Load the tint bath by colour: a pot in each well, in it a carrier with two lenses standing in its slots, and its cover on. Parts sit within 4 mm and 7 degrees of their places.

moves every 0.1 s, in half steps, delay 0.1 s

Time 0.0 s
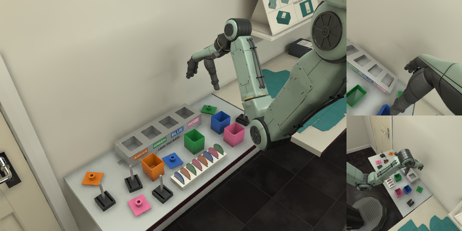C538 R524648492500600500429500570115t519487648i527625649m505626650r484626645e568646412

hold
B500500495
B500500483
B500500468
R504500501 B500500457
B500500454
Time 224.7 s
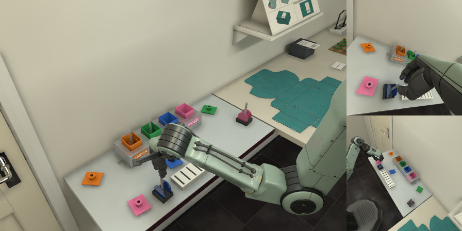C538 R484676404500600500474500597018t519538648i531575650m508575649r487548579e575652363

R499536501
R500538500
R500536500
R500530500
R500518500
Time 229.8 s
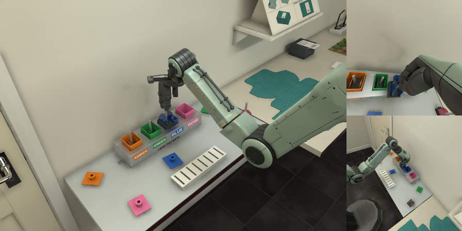C538 R488662476492599493479505598000t520548648i531565650m508564649r487549573e557640397

R502502551501502499500
R501504533
R498504518
R500504508
hold
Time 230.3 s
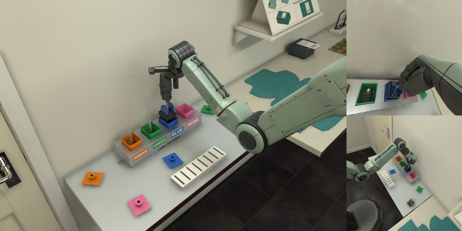C538 R488662487493600494480505598000t520548648i531565650m508564649r487549573e556637402

hold
hold
hold
hold
R501502499500496503500
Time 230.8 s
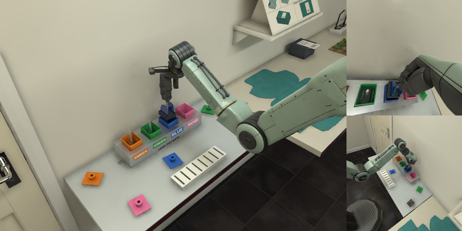C538 R488663487493600494480504598000t520548648i531565650m508564649r487549573e556637402

R501502499497492506500
R503502500496490507500
R504502502498492507500
R506504497504496507500
R506504492508500509500
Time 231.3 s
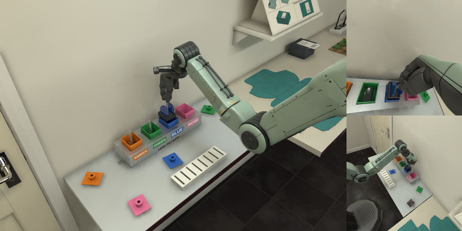C538 R489663487488599492473504596000t520548648i531565650m508564649r487549573e559638401

R506508492512500510500
R506510492511500509500
R506508494508502506500
R503506497
R504506499501500501500
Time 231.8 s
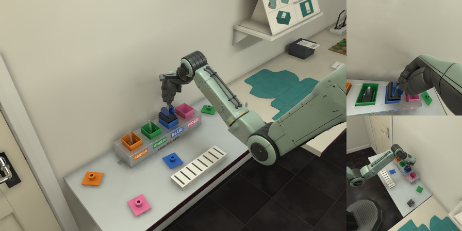C538 R490665485481598501474494596000t520548648i531565650m508564649r487549573e564643395

R508502500
R511500500
R510500499
hold
R500502500499500499500
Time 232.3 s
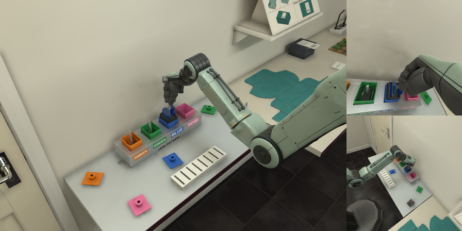C538 R492666485480598502474493596000t520548648i531565650m508563649r487549573e565644394

R494504503496500493500
R490504504493500490500
R487506507490498487500
R487506507490498487500
R491502503495500491500
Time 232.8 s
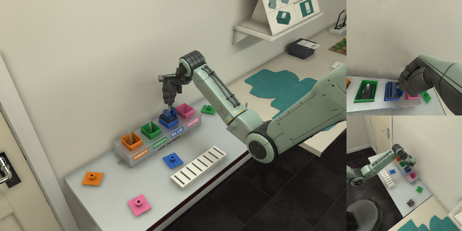C538 R490668486489599496473501596000t520548648i531565650m508563649r487549573e560640399

R497500500
hold
hold
R497500506492500497500
R494504511483498494500
